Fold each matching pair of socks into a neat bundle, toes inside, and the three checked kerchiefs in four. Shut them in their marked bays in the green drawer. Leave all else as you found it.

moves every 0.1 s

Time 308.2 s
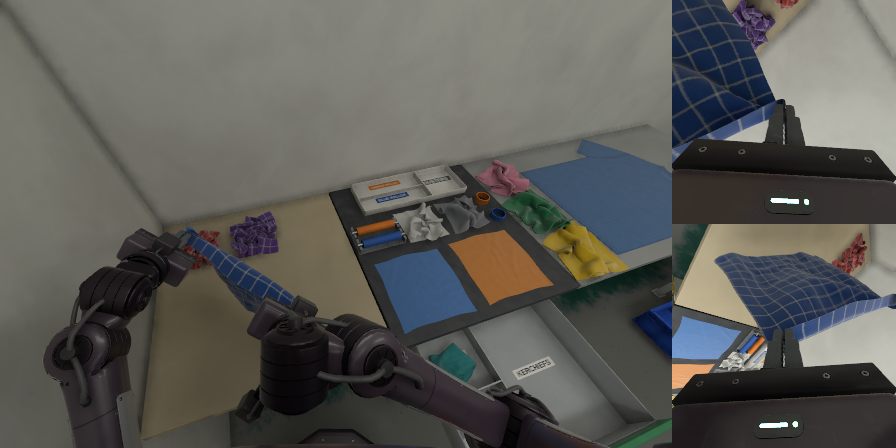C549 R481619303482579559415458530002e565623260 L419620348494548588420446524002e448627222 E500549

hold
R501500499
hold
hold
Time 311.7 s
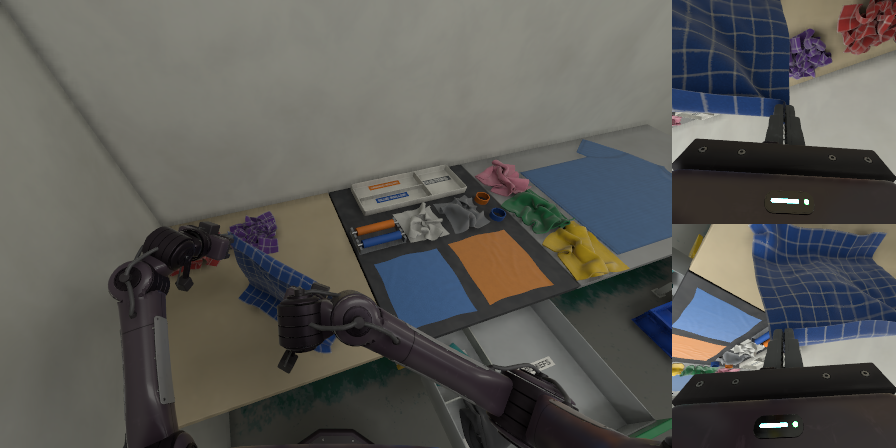C549 R494647323508583555406488532002e571620266 L431647368513572568405488530002e442627247 E500549

R517522519498501499500 L514520518499500500500
R516522519498500499500 L514521518499500500500
R516521519498500499500 L514520519499500500500
R516521519498500499500 L514519519499500499500
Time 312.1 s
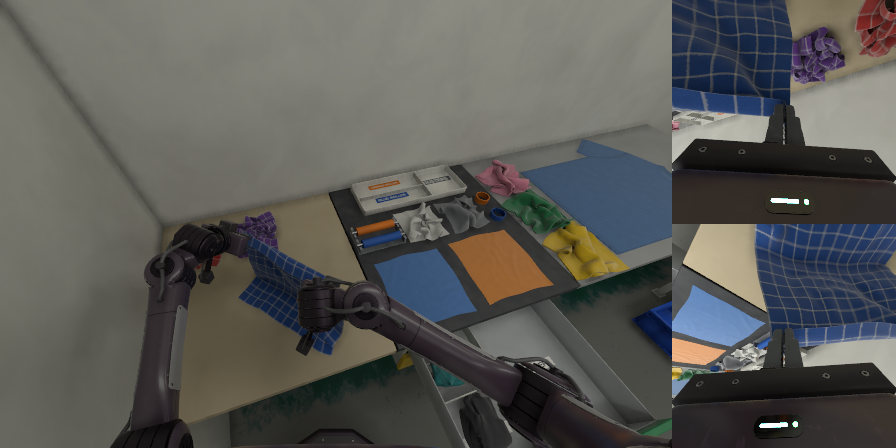C549 R500657332510585552406490533002e575618267 L438657376514574566406490531002e438626251 E500549

R515520518498500500500 L513519517499500500500
R514519516497500500500 L512518515
R513519515497500500500 L512517514500500501500
R513519514497500501500 L511517514499500501500
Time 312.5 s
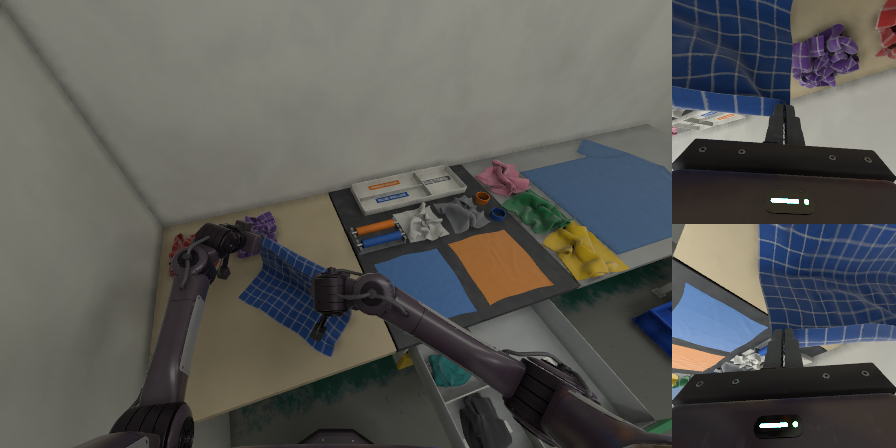C549 R505665339509587549406492533002e577617268 L443666384513575565406490532002e437624257 E500549

R513518515497500501500e502496507 L511517515
R513519515497499500500e501495508 L512517515499499501500
R514519516497499500500e500496507 L512517515
R514518516497500501500 L512517515500500501500
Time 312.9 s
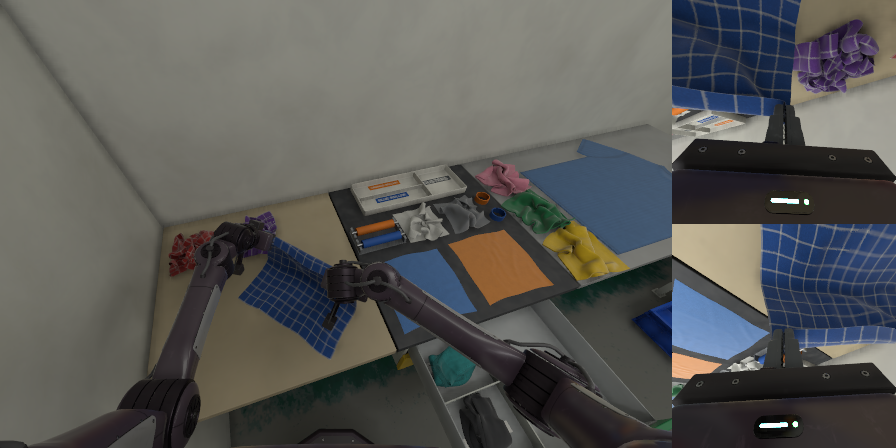C549 R510674346508589545406492533002e578615270 L448674391512576564406489531002e437621265 E500549

R514518515497500500500 L512517514499500501500
R512517513497500500500 L511515513
R508510508 L506509508
R504503502
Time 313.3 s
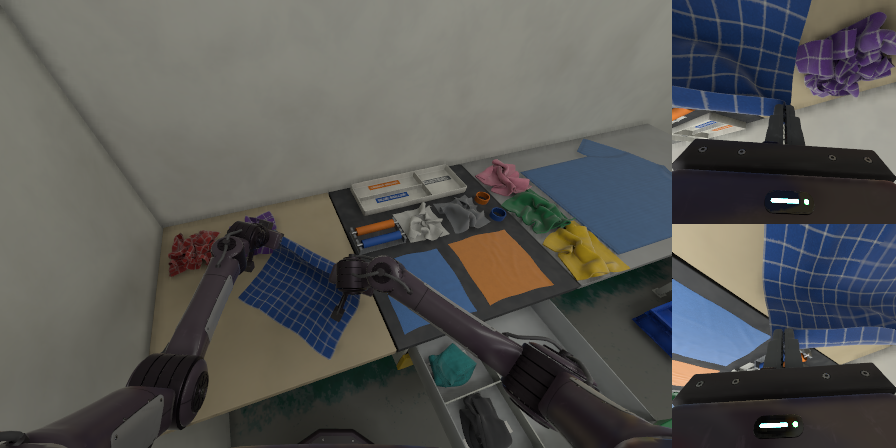C549 R514679351507590542406492533002e577615272 L451680395512577563406489531002e439618272 E500549

hold
hold
hold
hold
